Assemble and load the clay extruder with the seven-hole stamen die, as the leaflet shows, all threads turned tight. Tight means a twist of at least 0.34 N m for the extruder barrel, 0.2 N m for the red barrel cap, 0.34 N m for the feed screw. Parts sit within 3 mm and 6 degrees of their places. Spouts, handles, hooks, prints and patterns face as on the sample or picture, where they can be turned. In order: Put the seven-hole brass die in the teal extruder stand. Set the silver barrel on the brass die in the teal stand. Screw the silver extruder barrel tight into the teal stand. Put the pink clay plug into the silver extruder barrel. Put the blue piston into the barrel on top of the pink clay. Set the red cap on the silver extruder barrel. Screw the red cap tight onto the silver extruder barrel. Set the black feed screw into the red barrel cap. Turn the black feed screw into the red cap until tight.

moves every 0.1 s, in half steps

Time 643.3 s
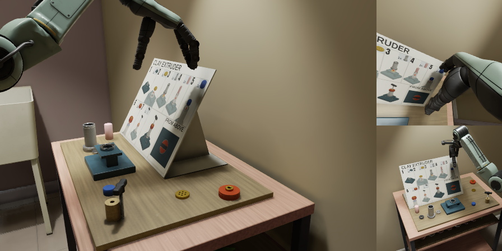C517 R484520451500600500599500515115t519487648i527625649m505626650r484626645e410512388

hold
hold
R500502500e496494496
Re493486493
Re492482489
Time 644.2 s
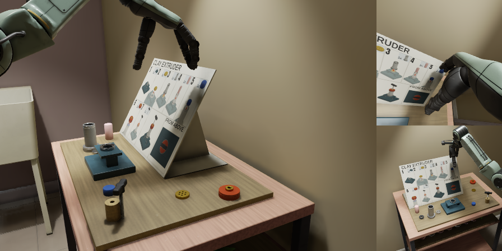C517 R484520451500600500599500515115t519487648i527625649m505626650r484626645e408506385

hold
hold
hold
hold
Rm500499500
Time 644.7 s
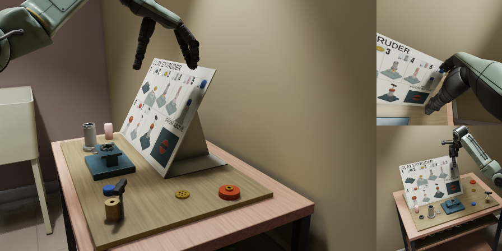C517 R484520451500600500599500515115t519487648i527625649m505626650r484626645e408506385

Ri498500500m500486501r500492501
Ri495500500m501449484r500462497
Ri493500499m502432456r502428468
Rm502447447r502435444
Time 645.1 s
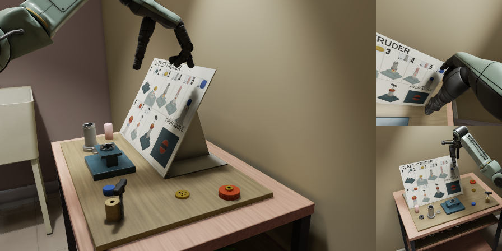C517 R484520451500600500599500515088t519487648i521625649m506564621r483567630e408506385

Rm502477460r504465441
Rr502492464
Rm501498492
Rm500500495
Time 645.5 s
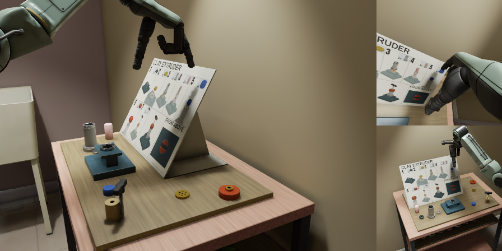C517 R484520451500600500599500515082t520487647i520625648m508552592r487548581e408506385

Rr500500499
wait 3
R500502497i500498501
R503508492t500504501i499490502
R506516483t500507501i499486502
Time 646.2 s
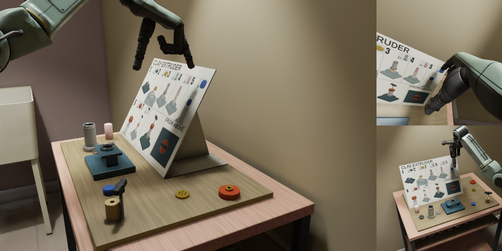C517 R484520450500600500599500515081t520488648i520622649m508553590r487548580e408506384

R509530469t500510501i500486501
R512544455t500510500i500489499
R512554446t500510500i500490499
R515562441t500511500i500490494
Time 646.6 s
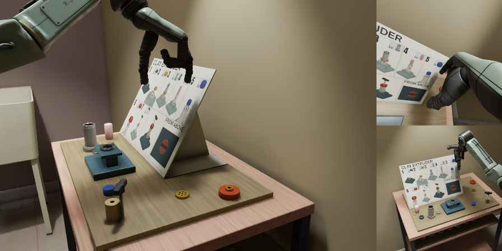C517 R487529442500600500599500515059t520500649i519604650m508553590r487548580e405511376

R515566441t500510500i501490489
R515568441t500510495i502491484
R517570442t500511488i502492486
R515572444t501510484i501497492
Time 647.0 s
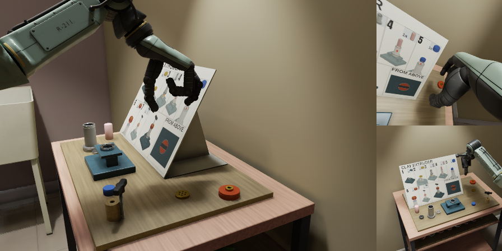C517 R490544429500600500599500515038t520514644i521591633m508553590r487548580e401517366

R514574445i501497497
R514574448t501505490
R512576452t500502499i500499499
R512576455t501506499i501495498m500500497r500500497
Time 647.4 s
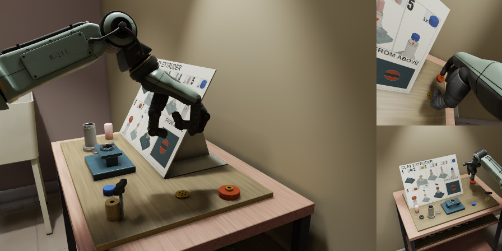C517 R493561417499600500599501515029t521522630i522588630m508553590r487548580e397520358

R512574461t501501499i499500500m500500499r500500499
R509570466t500501499i500498500
R505560476t500504498i500496499m500500498r500501498
R503550483t500500499i500501501m500500501r500500501
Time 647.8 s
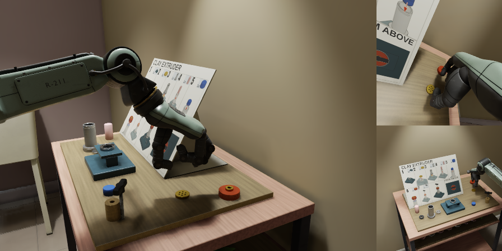C517 R495576410499600500599501515025t522525630i522585629m508553588r487549579e395522354

R502534493
R500520497i499504501
R500510500
hold
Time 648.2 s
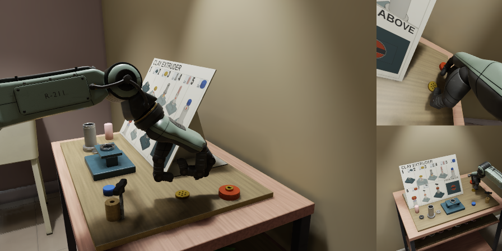C517 R496582409500600500599500515027t522524629i522588630m508552589r487548580e394522353

hold
hold
R500498500
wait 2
R501512499500498500500
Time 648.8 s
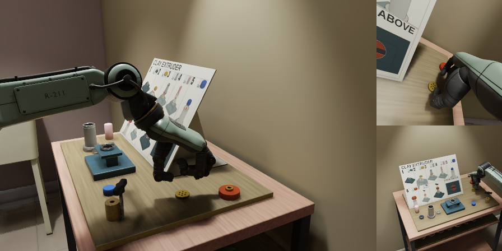C517 R496582409500600500599500515027t522524629i522588630m508552589r487548580e394522353

R500524497
R501536496
R501542496
R501536496
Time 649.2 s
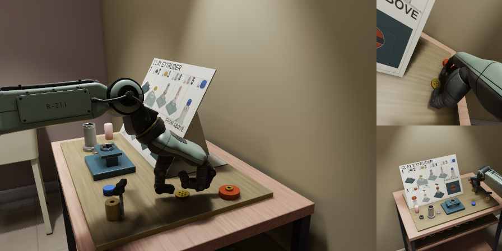C517 R496590408500600500599500515027t522524629i522588630m508552589r487548580e395522353

R500526497
R500520500
R499516499
R497516500
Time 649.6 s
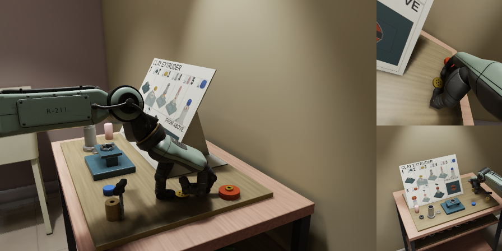C517 R496592408501600501599499515026t522524628i522587629m508552589r487548580e395521354

hold
Ri499502502
hold
R497512500
R497502500
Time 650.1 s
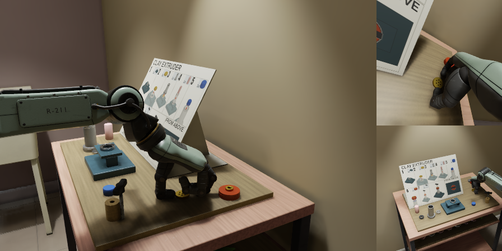C517 R496592408501600501599499515026t522524628i522587629m508552589r487548580e395521354

R497492500t501501501i500500502
R499492499t500505500i500496501
hold
R499498499t500505500i501494500
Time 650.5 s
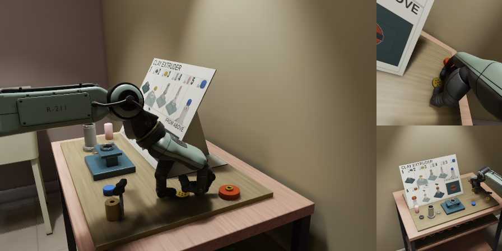C517 R496591408500600500599500515021t522528629i522584631m508552589r487548580e395522353

Rt500503500i501494500
Ri501495500
Rt500502500i500494500
Rt500502500i500494500
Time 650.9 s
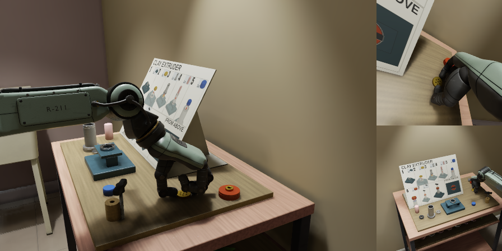C517 R496591408500600500599500515014t522531629i523577631m508552589r487548580e395522353

Rt500503500i500494500
Rt500500499i500499499
Rt501502498i501497497m500500499r500500499
Rt501505498i501495497m500500496r500500496
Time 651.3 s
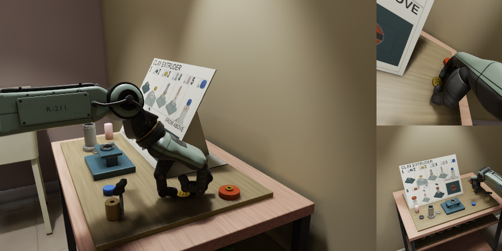C517 R496591408500600500599500515014t523531629i523577631m508553589r487548579e395522353

Rt500506498i501494497
Rt500505498m500500496r500500496
Rm500500496r500500497
Rm500500496r500500497
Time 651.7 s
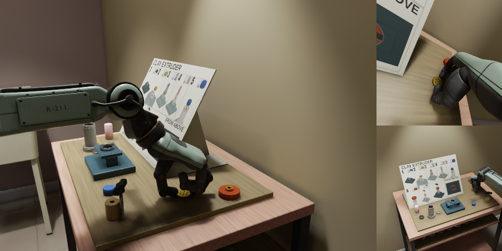C517 R496590408500600500599500515013t523532629i523577631m508553583r487548574e395522353

Rm500500496r500500497
R499498501m500500496r500501497
R494492506500498500500
R486482511500494500500m500500497r500501497
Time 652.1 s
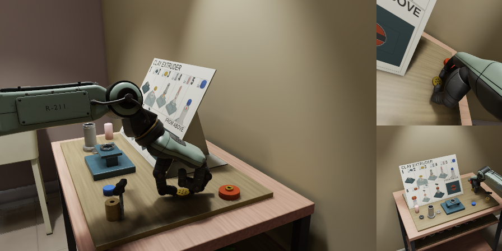C517 R495589409500600500599500517013t523533629i523577631m508553579r487549571e394522353

R470468523500490500500m500501497
R454456536500484500500
R443446544500480500500r499501498
R438442548500480500500
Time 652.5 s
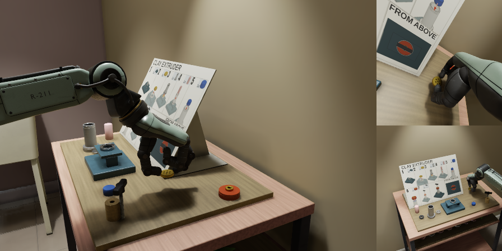C517 R485579417501600500596499528014t523533629i523577631m508554576r486550568e389523352

R434444552500478500500
R431448555501476501500
R430458557501476501500
R427468559500474503500
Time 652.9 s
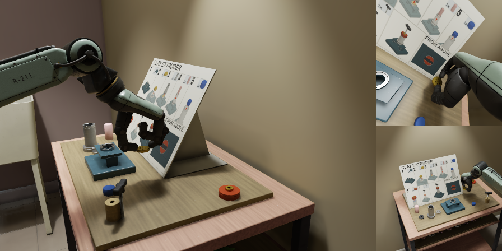C517 R469569429501600500589499545014t523533629i523577631m508554576r486551567e384524351

R424478562500474503500
R421488562501474501500
R422500561501474501500
R428508558500476500500
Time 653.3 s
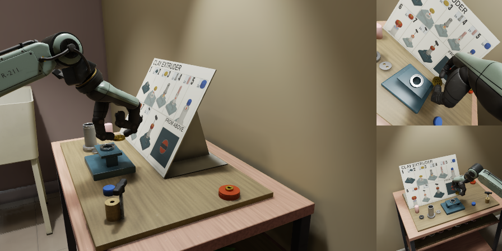C517 R452567442501600500579499561014t523533629i523577631m508554576r486551567e381524352

R440512547501480501500
R454514536501484501500
R473516521501490501500
R486514511501494501500
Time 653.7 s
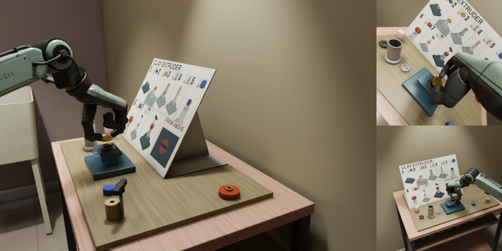C517 R444570449501600500572499569014t523533629i523577631m508554576r486551567e379525353

R496508504
Rt498504497r500501500
hold
hold
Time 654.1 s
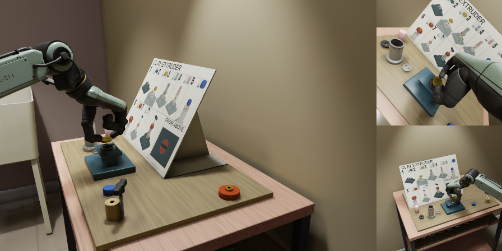C517 R444571449500600500572499570014t522533629i523578631m508554576r486551567e379525353

hold
hold
hold
R501506499
R503512497
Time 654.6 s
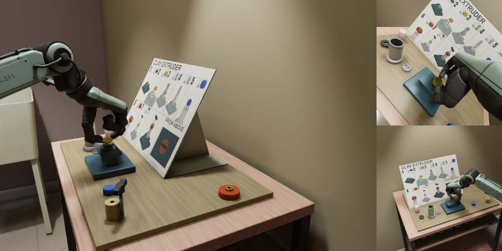C517 R444572449500600500572500570014t522533629i523578631m508554576r486551567e379525353

R503514497499502501500
R501512499
R500508500
R500506500
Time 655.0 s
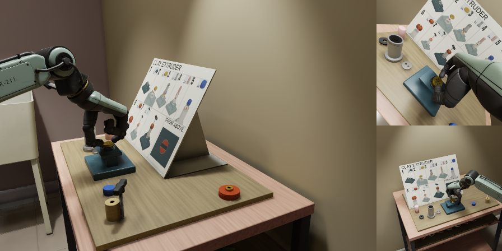C517 R444574449500600500572500569014t522533629i523578631m508554576r486551567e379524353

R499506499
hold
R500502500
hold
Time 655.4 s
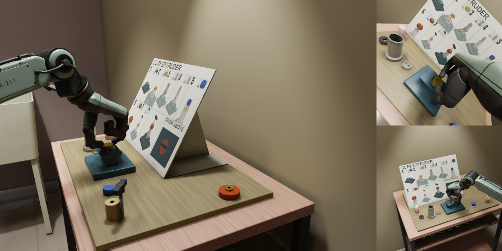C517 R444575449500600500572500569014t522533629i523578631m508554576r486551567e379525353

hold
R500500500499498499500t500502499i501494498
Rt500501499i500498499
Rt500499500i500501500
hold
